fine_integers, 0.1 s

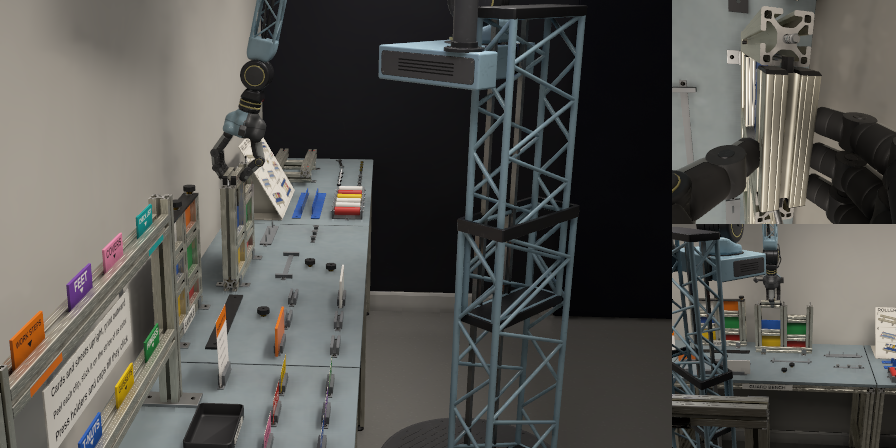R 606 349 1094, 18 18 -97, 69 68 25, 32, tips 0 -28 175, 30 28 177, 0 27 178, -30 26 178. Base. Camera -1246 1716 1621, 70 -66 -28, -69 -73 1
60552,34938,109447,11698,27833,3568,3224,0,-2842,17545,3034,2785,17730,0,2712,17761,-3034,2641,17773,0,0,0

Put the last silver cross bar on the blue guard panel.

60533,34946,108956,11700,27832,3568,1746,0,137,16297,3034,1211,17241,0,1108,17273,-3034,979,17208,3,0,-2
